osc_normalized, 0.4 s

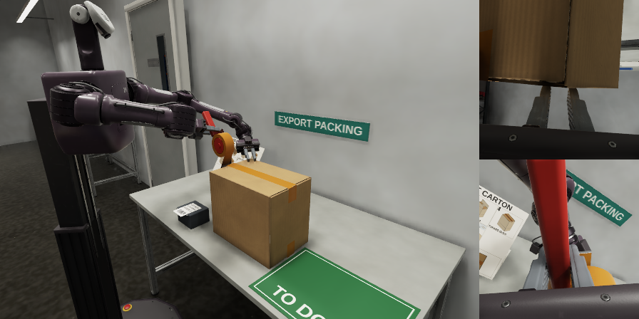R 451 278 434, 86 46 -23, 49 -64 59, 22. L 613 199 313, 10 -91 -40, 99 10 1, 20. Base. Camera 495 -1042 725, 5 95 -32, 100 -6 -3

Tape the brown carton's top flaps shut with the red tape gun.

[0.009, -0.009, -0.001, 0.000, 0.000, 0.000, 1.00, 0.001, -0.003, 0.000, 0.000, 0.000, 0.000, 0.64, 0.000, 0.000, 0.000]
